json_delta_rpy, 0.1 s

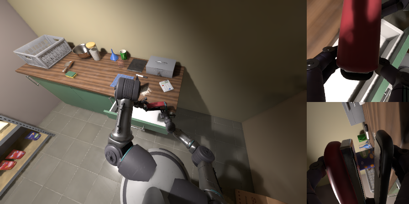R 401 184 864, 71 71 -6, -20 11 -97, 62, tips 0 -37 96, 8 36 97, -8 37 97. L 328 263 881, 48 -46 -74, -69 -72 0, 23, tips 0 17 95, 8 -17 97, -8 -17 96. Camera 40 38 1505, 46 29 -84, 54 -84 0

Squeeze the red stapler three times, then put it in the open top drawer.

{"right": {"index": {"index_x": 0.0, "index_y": -0.9, "index_z": 0.0}, "middle": {"middle_x": 0.0, "middle_y": -0.9, "middle_z": 0.0}}, "left": {"grip": 0.09}}
